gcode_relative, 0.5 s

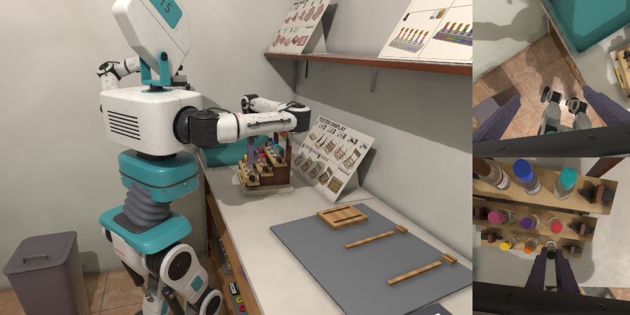R 444 -110 929, 0 0 -100, -68 -73 0, 16. L 351 266 1116, 0 0 -100, 51 -86 0, 128. Base. Camera -528 -824 1407, 72 59 -36, 63 -78 -1

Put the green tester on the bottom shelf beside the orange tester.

T1 G91 G1 X0.1 Y0.0 Z-12.2 A0.0 B0.0 C0.0 S0.0
